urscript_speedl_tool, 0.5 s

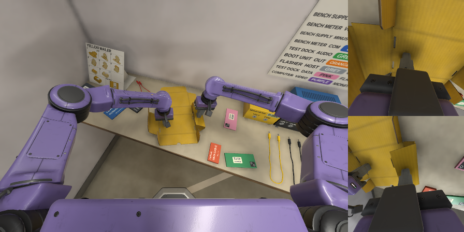R 136 597 413, -17 99 -1, 98 17 7, 0. L -52 672 401, 0 100 0, 100 0 7, 0. Base. Head 0 56. Camera 687, 0 83 56, 100 0 0

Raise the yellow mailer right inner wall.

speedl(in_tool([0.001, -0.071, 0.055, 0.04, -0.01, 0.00]), a=5) # right
rq_move(254) # right
speedl(in_tool([0.000, 0.000, 0.000, 0.00, 0.00, 0.00]), a=5) # left
rq_move(255) # left
set_base([0.000, 0.000, 0.000])
set_head([0.00, 0.00])
